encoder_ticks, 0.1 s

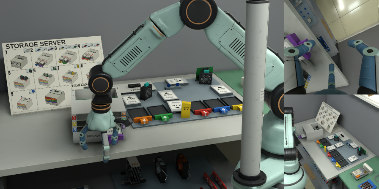R joints -53 39 92 -11 45 -43, 324 440 61, 4 -1 -100, -23 97 -2, 96, tips 0 -56 147, 48 28 147, -48 28 147. Torso joints 284. Base. Camera -618 955 763, 74 -53 -43, -57 -82 2
1444,2487,3091,1923,2560,1561,96,0,-56,147,48,28,147,-48,28,147,284,0,0,2048

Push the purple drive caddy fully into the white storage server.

1459,2487,3082,1927,2565,1545,96,0,-57,147,49,28,146,-49,29,147,284,0,0,2048
